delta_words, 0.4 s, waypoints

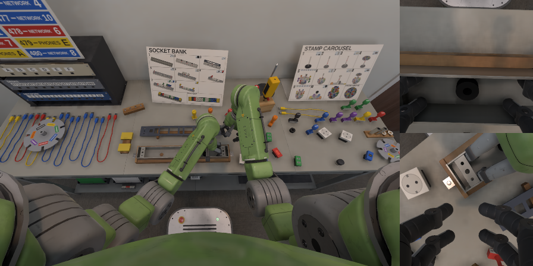R 147 672 371, -1 100 0, -86 -1 51, 29, tips 19 -23 146, 18 23 146, -18 23 147, -18 -23 147. L 29 770 321, 0 100 0, -100 0 -2, 109, tips 18 67 144, 18 -58 143, -18 -57 144, -18 55 145. Base. Camera 795, 0 87 49, 100 0 0

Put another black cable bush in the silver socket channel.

R right 0 open 1t500500500i500501501m500500500r500499500 L right 1 up 4 tipaway 0 close 29t501482502i500512503m500511503r500492502 B500500500
